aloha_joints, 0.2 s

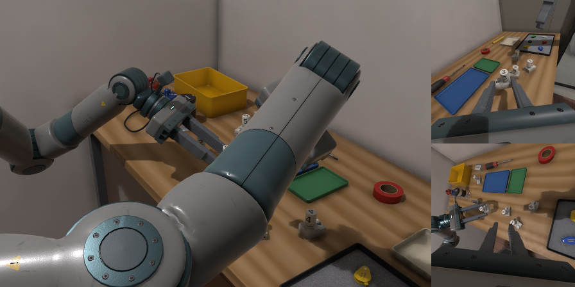R joints 86 -10 -69 55 -80 81 23, 624 278 980, -20 54 -82, 57 -61 -55, 30. L joints -10 42 32 131 -118 70 -6, 531 454 878, 82 -25 -52, -29 -96 0, 44. Torso joints 614. Camera 584 -402 1392, -7 87 -49, 100 8 1
[-0.182, 0.727, 0.550, 2.283, -2.054, 1.222, -0.098, 0.35, 1.507, -0.169, -1.207, 0.952, -1.391, 1.411, 0.409, 0.23, 0.614]

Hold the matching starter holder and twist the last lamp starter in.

[-0.272, 0.601, 0.601, 2.262, -2.167, 1.127, -0.152, 0.27, 1.507, -0.169, -1.207, 0.950, -1.391, 1.411, 0.408, 0.23, 0.614]
